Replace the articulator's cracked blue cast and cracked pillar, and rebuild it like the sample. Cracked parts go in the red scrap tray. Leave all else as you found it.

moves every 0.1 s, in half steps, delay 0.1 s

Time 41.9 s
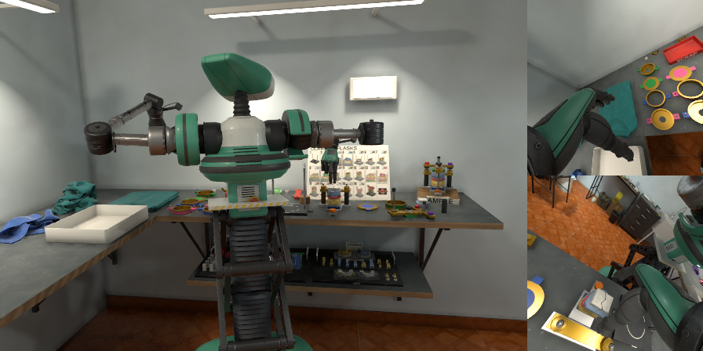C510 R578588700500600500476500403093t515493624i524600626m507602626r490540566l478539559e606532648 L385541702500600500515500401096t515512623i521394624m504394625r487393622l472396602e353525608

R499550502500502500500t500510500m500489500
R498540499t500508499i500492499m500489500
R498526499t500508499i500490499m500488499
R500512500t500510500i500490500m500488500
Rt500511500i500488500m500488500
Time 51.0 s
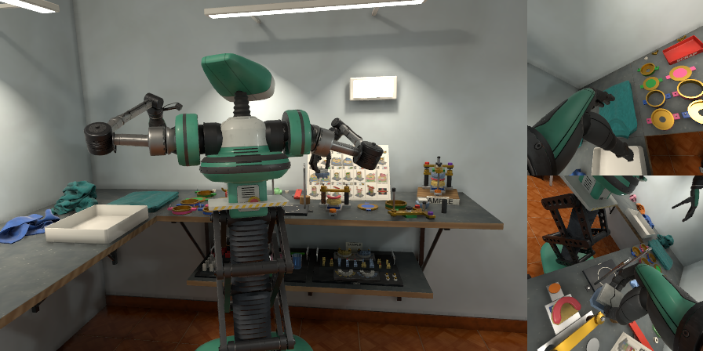C510 R564578712500600500404500472033t516521624i524569625m507569625r490543556l478542551e603554645 L385541702500600500515500401096t515512623i521394624m504394625r487393622l472396602e353525608

R416498573501548503500
R418498572501550503500e497476540
R423498572502548501500e480526548
R421498571504546502500
R418498574504548502500
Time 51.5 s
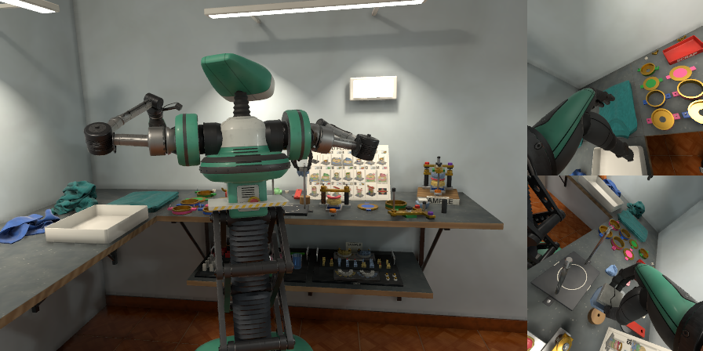C510 R544579730501600499401501512033t516521624i524569625m507569625r490543556l478542551e602547656 L385541702499600500515500401096t515512623i521394624m504394625r487393622l472396602e353525608

R418500572502548501500
R433496559502538501500
R454496539502526501500
R477496519504514502500
hold
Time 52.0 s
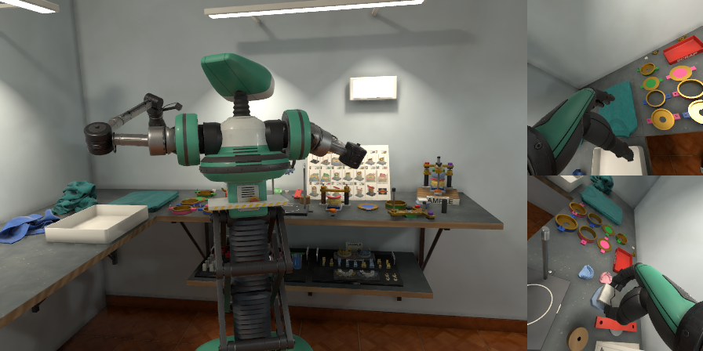C510 R528579744501600499409501542033t516521624i524569625m507569624r490543556l478542551e593556669 L385541703500600500515500401096t515512623i521394624m504394625r487393622l472396602e353525608

R498498499
Rt500520495i499492498
hold
hold
hold
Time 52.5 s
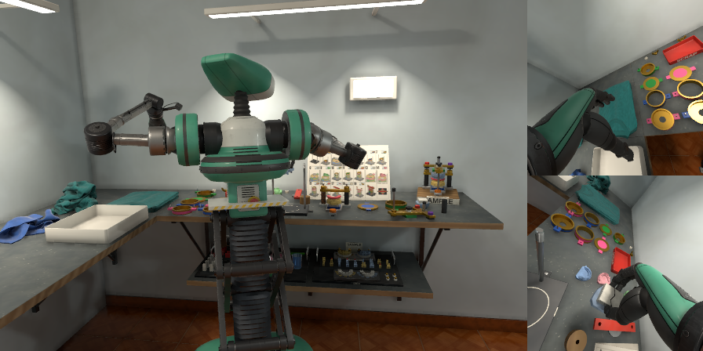C510 R527579744500600500410500543033t515521624i524569625m507569625r490543556l478542551e593557669 L385541703500600500515500401096t515512623i521394624m504394625r487393622l472396602e353525608

R498500499
hold
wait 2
R500498500e506488502
Re515466500
R500498500e520448498
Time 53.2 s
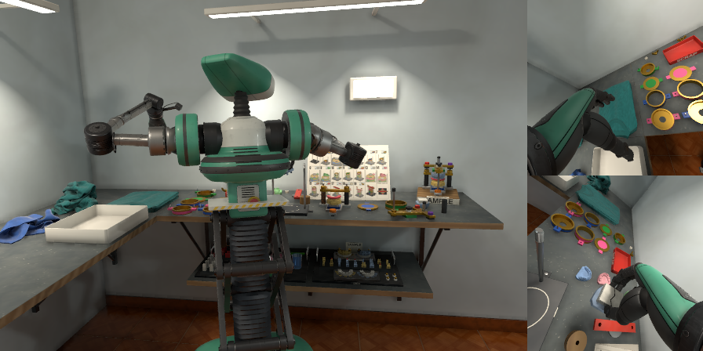C510 R527579744500600500410500543033t515521624i524569625m507569625r490543556l478542551e593556669 L385541702500600500515500401096t515512623i521394624m504394625r487393622l472396602e353525608

Re520442498
R500498500e516448498
Re514452497
Re510456497
Re507462499
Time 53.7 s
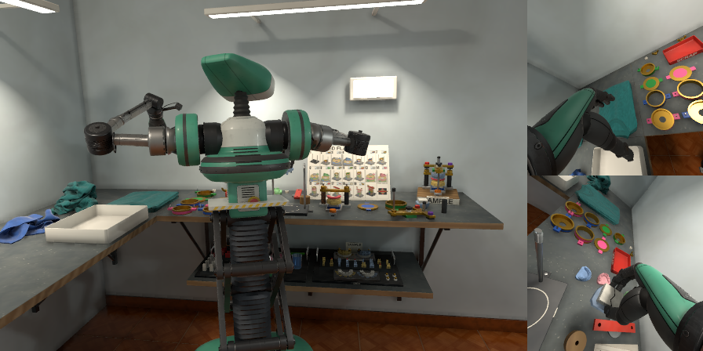C510 R527579744500600500410500543033t515521624i524569625m507569625r490543556l478542551e597544669 L385541702500600500515500401096t515512623i521394624m504394625r487393622l472396602e353525608

R498498499e504468502
Re504468500
Re505468498
Re503470499
R501500498497500501500e503472499
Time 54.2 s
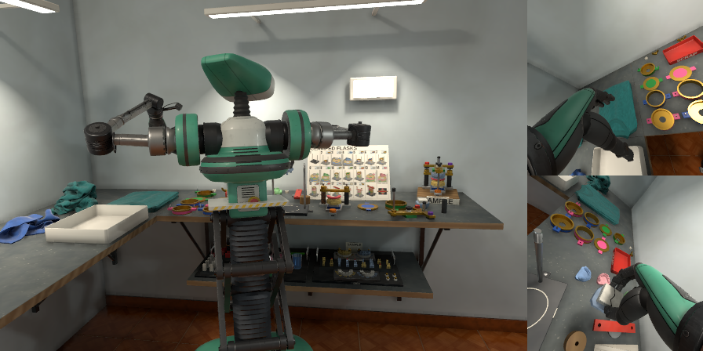C510 R527579744500600501410500544033t515521624i524569625m507569625r490543556l478542551e599535669 L385541703500600500515500401096t515512623i521394624m504394625r487393622l472396602e353525608

Re499476502
Re499478502
Re499476502
Re499474502
R498498499e499472502
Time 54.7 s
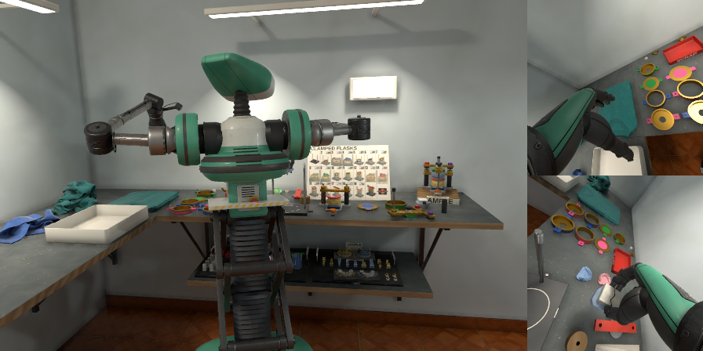C510 R527579744500600499410500544033t515521624i524569625m507569625r490543556l478542551e599529669 L385541702500600500515500401096t515512623i521394624m504394625r487393622l472396602e353525608

Re499470502
Re497470501 Le503498499
Re496468500 Le502500501
Re496470498
Re496474498
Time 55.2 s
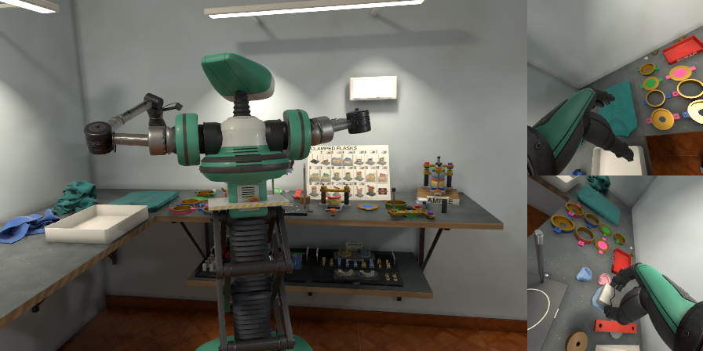C510 R527579744500600500410500544033t515521624i524569625m507569625r490543556l478542551e598521669 L385541702500600500515500401096t515512623i521394624m504394625r487393622l472396602e353525608

hold
hold
hold
hold
R490504509501504498500
R476510521501512498500e488504523
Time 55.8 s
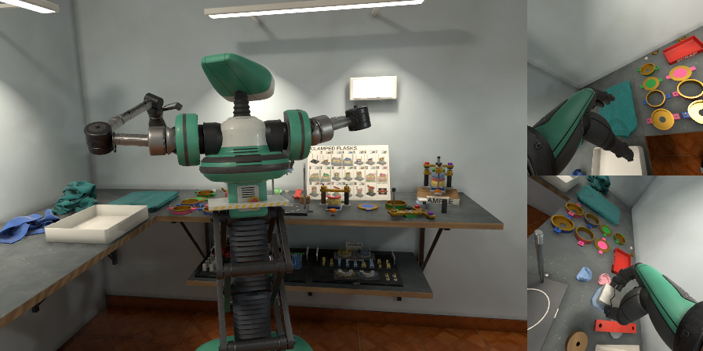C510 R527579744500600500410500544033t515521624i524569625m507569625r490543556l478542551e598518669 L385541703500600500515500401096t515512623i521394624m504394625r487393622l472396602e353525608

R455520540500524500500e476504542
R438530557500534500500
R421536571500540500500e440486577
R413540579500546500500e424488585
R407542583502548501500e408490588
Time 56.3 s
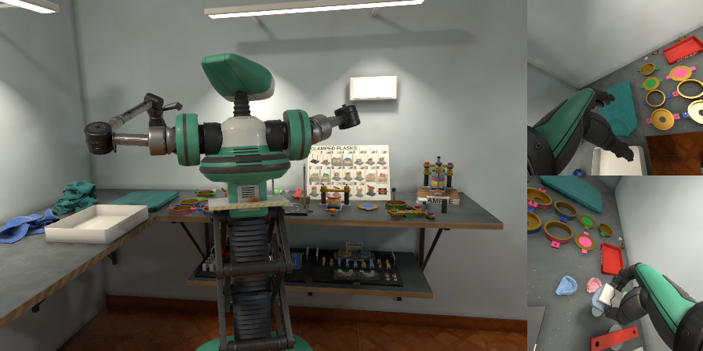C510 R513586757500600499424501565033t515521624i524569625m507569625r490543556l478542551e589517681 L385541702499600500515500401096t515512623i521394624m504394625r487393622l472396602e353525608

R406542582502550501500e393488586
R407544583502550501500e386510577
R409542584502550501500e381526568
R416540578502546501500i499493498m499488494e380530555
R424534568503540499500
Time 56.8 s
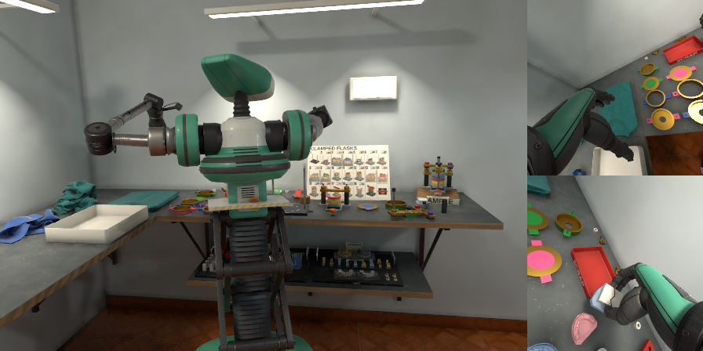C510 R489597777500600498457501590033t515521624i524569625m507569624r490543556l478542551e563518701 L385541703500600500515500401096t515512623i521394624m504394625r487393622l472396602e353525608

R445526551503530499500
R465514533503520499500
R484506517
R495500507502504501500
hold
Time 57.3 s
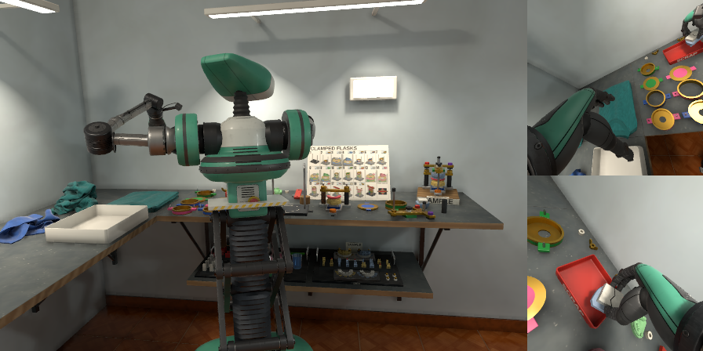C510 R478602787500600499475501597033t515521624i524569625m506569624r490543556l478542551e542524706 L385541703500600500515500401096t515512623i521394624m504394625r487393622l472396602e353525608

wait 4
R502498501
hold
R502498501
hold
hold
R500506504
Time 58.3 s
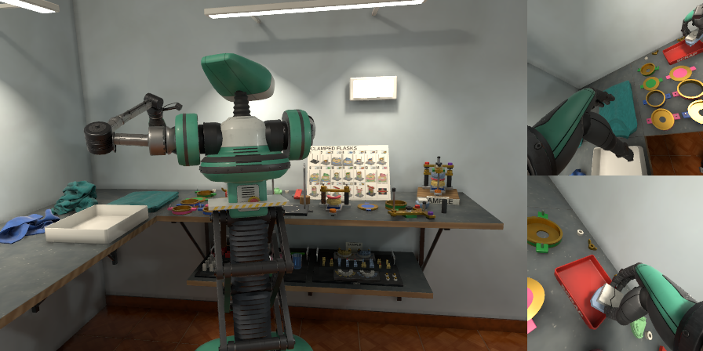C510 R479602787500600500475500597033t515521624i524569625m506569624r490543556l478542551e542524706 L385541703500600500515500401096t515512623i521394624m504394625r487393622l472396602e353525608

R501518509
R500536511
R501548509501500498500
R500552506
R501544503
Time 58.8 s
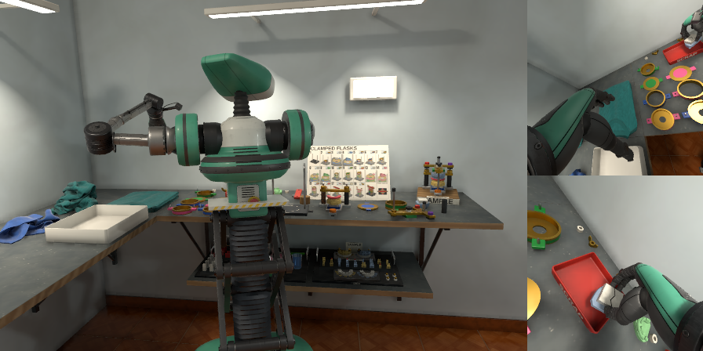C510 R479608789500600500475500597033t515521624i524569625m506569624r490543556l478542551e539529707 L385541703500600500515500401096t515512623i521394624m504394625r487393622l472396602e353525608

R500530500e489512500
R501516498
R500504500
hold
hold
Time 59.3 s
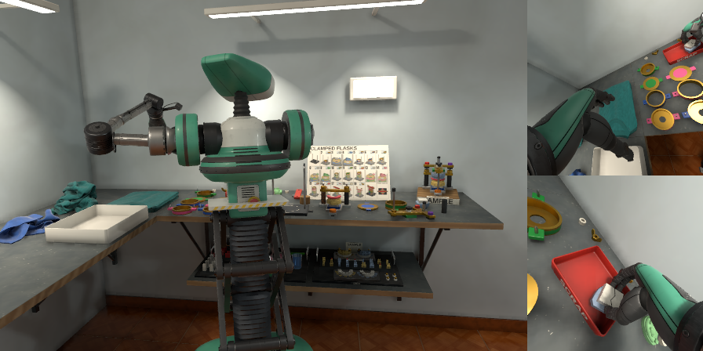C510 R479615789500600500475500597033t515521624i524569625m506569624r490543556l478542551e537533707 L385541702500600500515500401096t515512623i521394624m504394625r487393622l472396602e353525608

Rt500516497i499495499m500491497
R500500500t500505499i500498500m500497499
Rt500499500i500501500m500501500
Rt500499500i500501500m500501500
Rt500498500i500502500m500502500
R500498500t500498500i500503500m500502500
R500490500t500495500i500507500m500506500r500499501l500499501
R503478499t500490500i500514500m500512501r500497503
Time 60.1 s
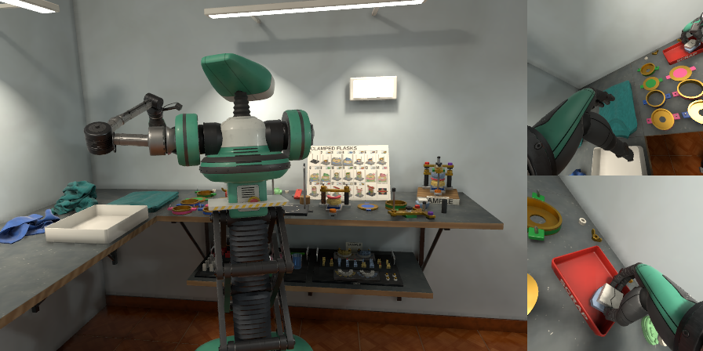C510 R479615789500600500475500597039t515518624i524572625m506572624r490543556l478542551e537533707 L385541702500600500515500401096t515512623i521394624m504394625r487393622l472396602e353525608

R513464490t500486500i500517500m500516501r500498506l501498505
R529458477500502500500t500483500i500518500m500519501r500499504l501499504
R553456459500506500500t501486500i500514500m500515500r500500503
R576462441500508500500r500500502l501499503
R595468427500508500500r500500502e620464461
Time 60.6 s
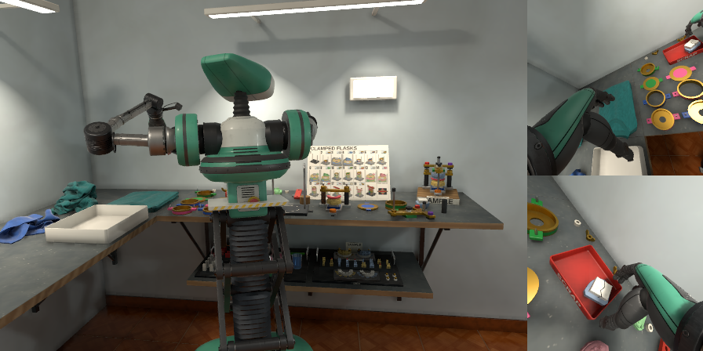C510 R486606784500600500478500598083t515498625i524596625m506595625r490540561l479540555e546525706 L385541703500600500515500401096t515512623i521394624m504394625r487393622l472396602e353525608

R605474418500508500500r500500502l500499503
R608474417498510499500r500500502
R607476414497510501500r500500502
R609476415498510499500r500500502l500500501e614510413
R611478414498510499500
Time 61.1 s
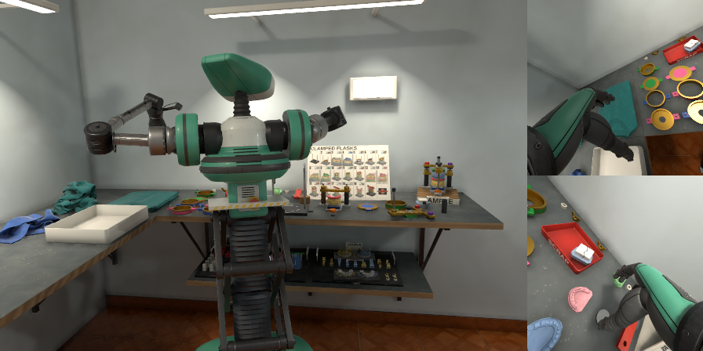C510 R512599764499600501486499599086t515496624i524597625m506597625r490540565l479539559e577519693 L385541703500600500515500401096t515512623i521394624m504394625r487393622l472396602e353525608

R610478416498508499500
R609476415498508499500e588538374
R609476415498510499500
R611478414496510498500
R610478416496510498500
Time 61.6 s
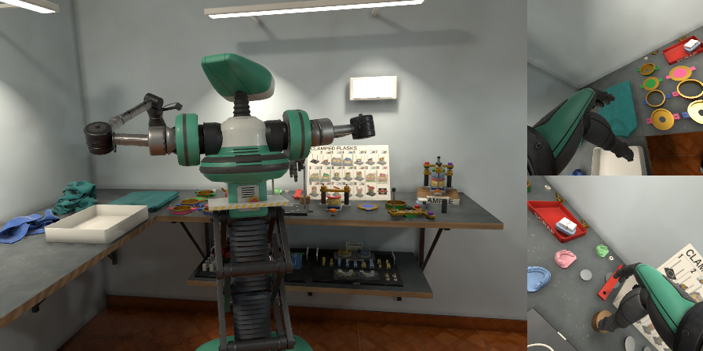C510 R540593743499600501494499600086t515496624i524597625m506597625r490540566l478539559e601527664 L385541702500600500515500401096t515512623i521394624m504394625r487393622l472396602e353525608

R610480416499510497500
R602484421499508497500
R592490428498508499500
R570496446e485532405
R548500463498504499500e486520440
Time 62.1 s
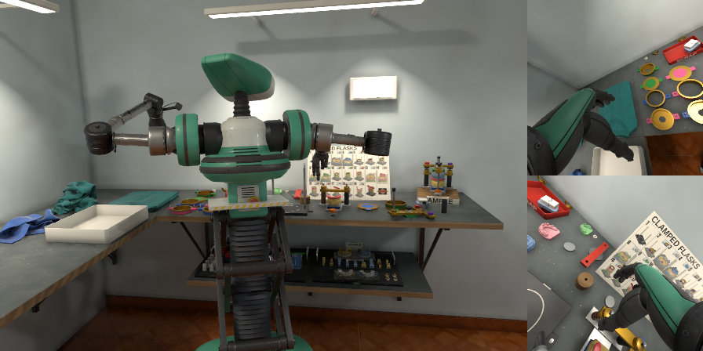C510 R565589723500600501502499600086t515496624i524597625m506597625r490540566l478539559e607540627 L385541702500600500515500401096t515512623i521394624m504394625r487393622l472396602e353525608

R524502484e493508475
Re498502495
hold
R500498500
hold
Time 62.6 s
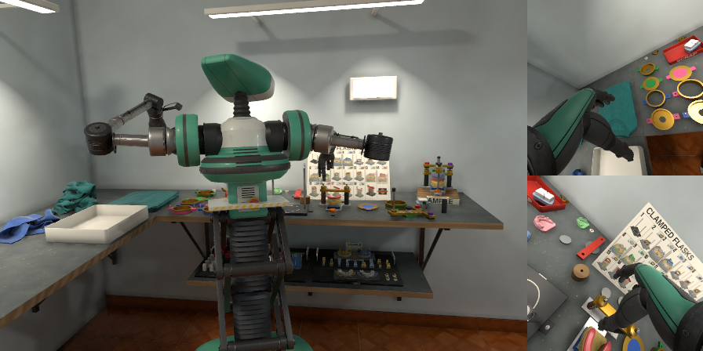C510 R569589721500600500503500600086t515496624i524597625m506597625r490540566l478539559e605543619 L385541703500600500515500401096t515512623i521394624m504394625r487393622l472396602e353525608

R501506498t500505500i500493500m500494500
R501520498t500511500i500488500m500488500
R502536496t500512500i500487500m500488500
R503548497t499511500i500487500m500488500
R503546497t499511500i500487500m500488500e499502497
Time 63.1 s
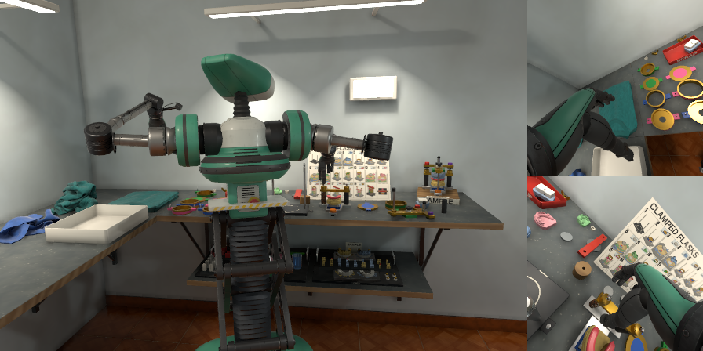C510 R569594720500600500503500600064t516506625i524585625m506586625r490540566l478539559e605542618 L385541703500600500515500401096t515512623i521394624m504394625r487393622l472396602e353525608

R501534498t500510500i500495500m500490500e499502502
R500518500500500500500t500509500i500495500m500495500e499504502
Rt500501500
Rt500506499i499493499m500496499r500500499l501501499
Rt500502500i500499500m500499500r500500501l500501500
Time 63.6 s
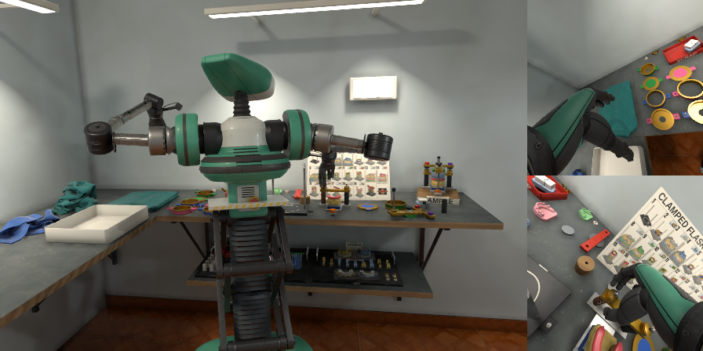C510 R570601719500600500503500600042t515517625i524574625m506575625r490540566l478539559e605542618 L385541702500600500515500401096t515512623i521394624m504394625r487393622l472396602e353525608

Rt501508499i500497500m500496500r500500499
Rt500501501i500499501m500499501r500500501l500500501
Rt500506500i500493500m500493500
Rt500509500i500490500m500490500
Rt500509498i500496499m500495499r500500499l500500499
